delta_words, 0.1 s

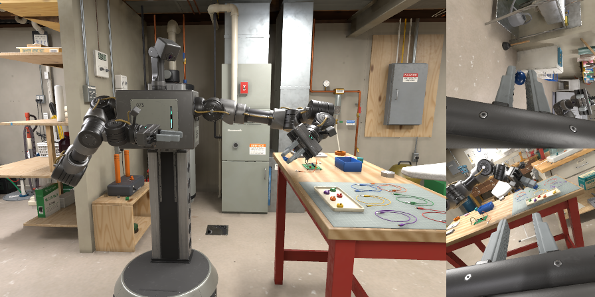R -154 107 915, 100 5 -6, -7 17 -98, 34. L 204 162 844, -70 42 -58, -61 -78 17, 16. Camera 1144, 0 16 99, 100 0 0

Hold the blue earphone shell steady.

R right 53 down 14 near 2 tipnear 3 cw 1 L left 30 up 4 away 16 tipaway 3 ccw 1 tipleft 10 close 7
